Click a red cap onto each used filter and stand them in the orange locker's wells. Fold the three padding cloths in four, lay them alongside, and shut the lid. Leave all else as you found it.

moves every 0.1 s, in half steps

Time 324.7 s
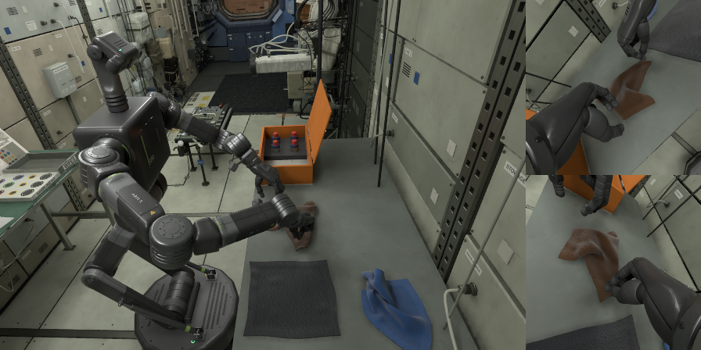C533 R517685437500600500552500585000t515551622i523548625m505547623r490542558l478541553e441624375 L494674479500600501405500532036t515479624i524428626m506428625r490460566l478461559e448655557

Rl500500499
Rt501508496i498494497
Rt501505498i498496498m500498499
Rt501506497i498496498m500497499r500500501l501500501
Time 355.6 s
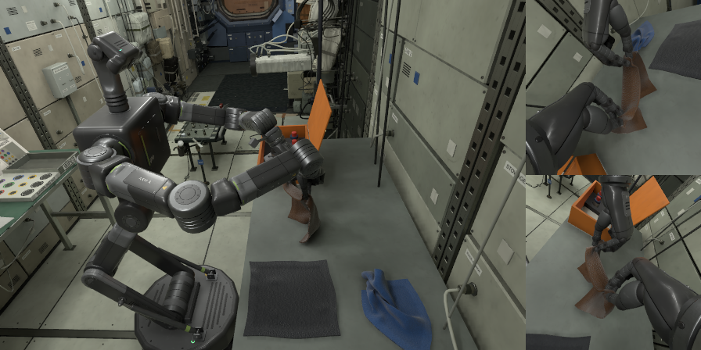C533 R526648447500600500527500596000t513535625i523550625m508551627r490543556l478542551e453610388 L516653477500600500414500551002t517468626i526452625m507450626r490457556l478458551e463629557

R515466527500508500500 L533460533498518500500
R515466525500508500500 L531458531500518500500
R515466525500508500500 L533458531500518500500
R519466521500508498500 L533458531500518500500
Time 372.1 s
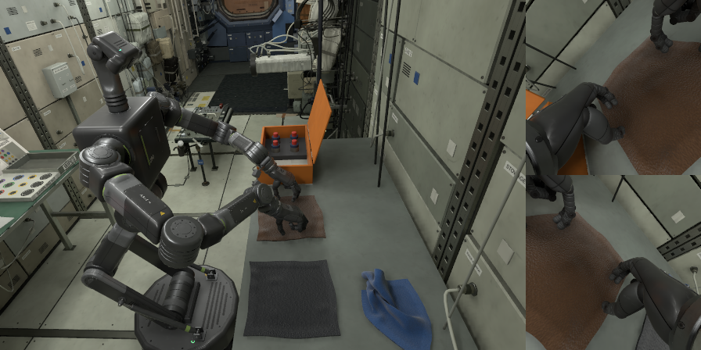C533 R513693452503600501596497528045t515517625i523577625m506577625r490540566l479539560e444630381 L511693499502600499402502521046t515484624i524423625m506423625r490460566l479461560e444652573

R498512500 L496512500
R498510500 L498512500
R498510500 L498512500
R498512502 L498510500
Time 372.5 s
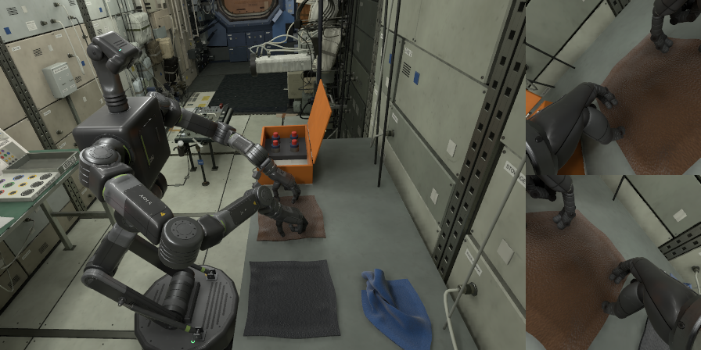C533 R513695452503600501596497528045t515517624i523577625m506577625r490540566l479539560e443631381 L511695499502600499402502521046t515484624i524423625m506423625r490460566l479461560e444653573

R498512502 L498512500
R498500500m500501500 L498502500
Lm500499500
Rt501499500
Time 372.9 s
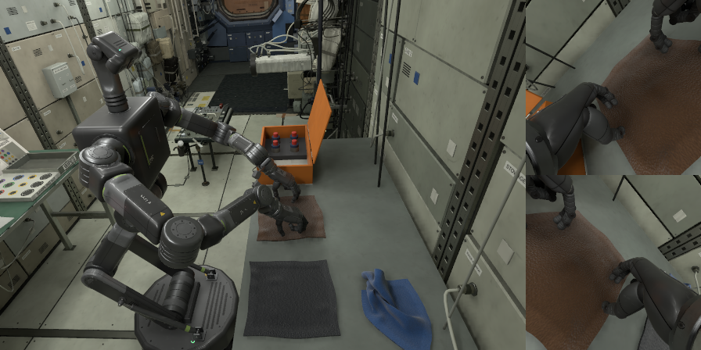C533 R513694452503600501596497528046t515517624i523577625m506577625r490540566l479539560e444631381 L511694499502600499402502521046t515484624i524423625m506423625r490460566l479461560e444653572

hold
hold
hold
hold
R500506500 L500504502
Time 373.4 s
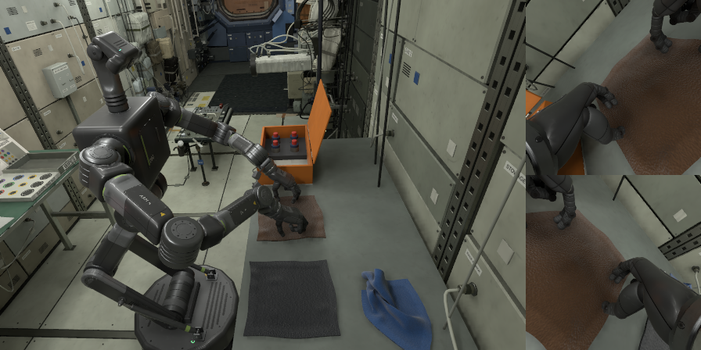C533 R513694452503600501596497528046t515517624i523577625m506578625r490540566l479539560e443632381 L511695499502600499402502521046t515484624i524423625m506422625r490460566l479461560e444653572

L498506500
R498506500 L498508500t500500501
R498508500 Lm500501500
Lt500500501
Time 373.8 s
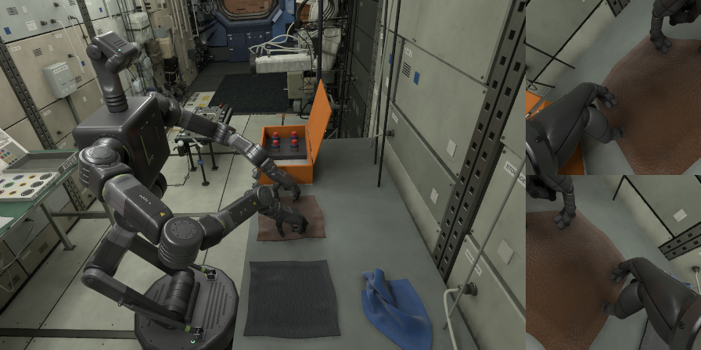C533 R513695452503600501596497528046t515516624i523577625m506578625r490540566l479539560e443632381 L511695499502600499402502521045t515483625i524423625m506423625r490460566l479461560e444653572

hold
hold
hold
Rt500501500i501499500m500498500 Lt500497499i500501500m500501500
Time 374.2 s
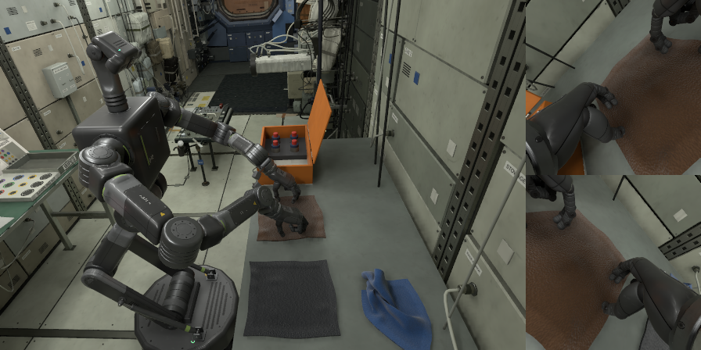C533 R513695452503600501596497528046t515516624i523577625m506578625r490540566l479539560e443632381 L511695499502600499402502521045t515483625i524423625m506423625r490460566l479461560e444653572

Rt500505500i501495500m500495500 Lt500494499i500504500m500504500
L500510502
R500510500i500495500m500495500 Li500504500m500504500
Rt500504500i500495500m500495500 L498510502t500496500i500504500m500504500
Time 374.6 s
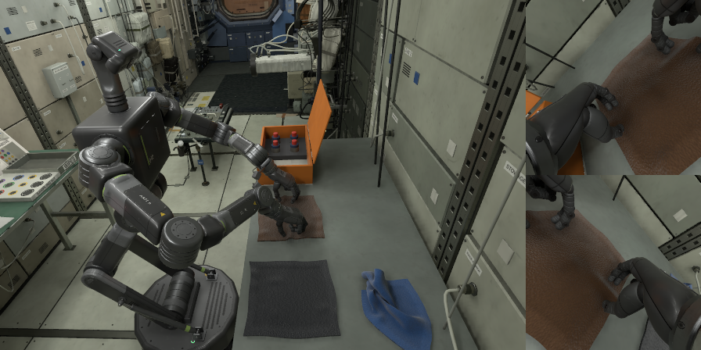C533 R513695452503600501596497528038t515519624i524572625m506572625r490540566l479539560e443632381 L511695499502600499402502521036t515479624i524427625m506427625r490460566l479461560e444653572

R498510500i500495500m500495500 L498510502i500504500m500504500
Rt500504500i500495500m500495500 Lt500497500i500504500m500504500
Rt500504500i500495500m500495500 Lt500496500i500504500m500504500
R498512500t500505500i500495500m500495500 L498512502i500504500m500504500
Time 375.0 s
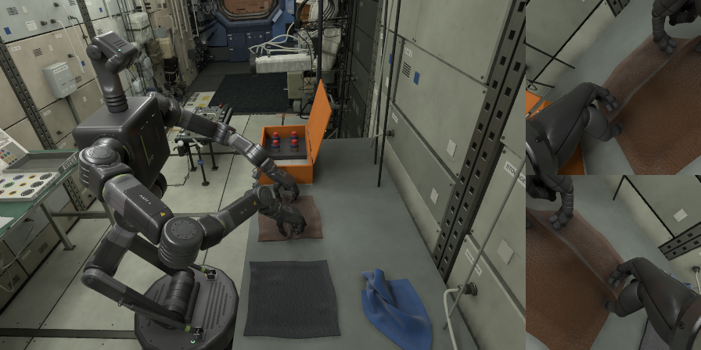C533 R513695452503600501596497528028t514522624i524566625m506566625r490540566l479539560e443632381 L511695499502600499402502521029t514476624i524432625m506432625r490460566l479461560e444653572

Ri500495500m500495500 Li500504500m500504500
Rt501505500i500494500m500495500 Lt501496500i500505500m500504500
Rt501505500i500494500m500495500 L500514502i500505500m500505500
R500514500t501505500i499494500m500494500 Lt501496500i500505500m500505500
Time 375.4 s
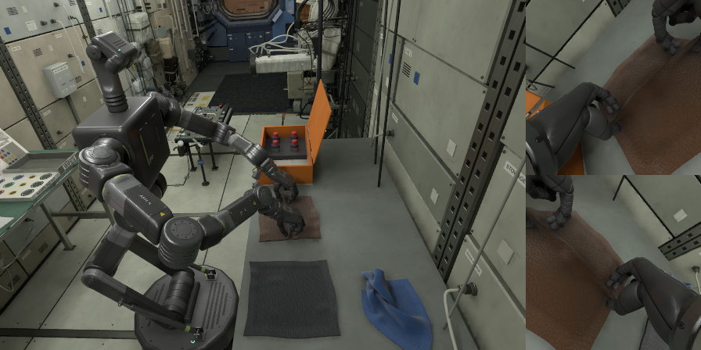C533 R513695452503600501596497528018t515527624i524559626m507560626r490540566l479539560e443632381 L511695499502600499402502521021t515473624i524437625m506437625r490460566l479461560e444653572

Rt500505500i499494500m500494500 Lt500496500i500505500m500505500
Rt500506500i499493500m500494500 Lt500495500i500505500m500505500
Rt500506500i500493500m500494500 Lt500495500i500506500m500505500
Rt501506500i500492499m500494500 Lt500495500i500506500m500505500
